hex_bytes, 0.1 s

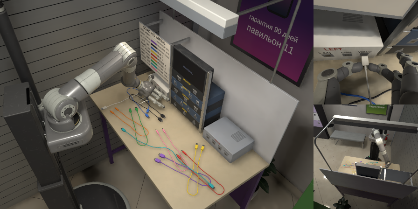R 11 1293 1460, 69 69 21, 41 -14 -90, 13, tips 0 -20 158, 30 95 176, 0 16 161, -30 95 176. Camera 1338, 0 69 73, 100 0 0

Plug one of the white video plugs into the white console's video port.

800800800800800800FFF80080D7F38008008008007E77F3800800800
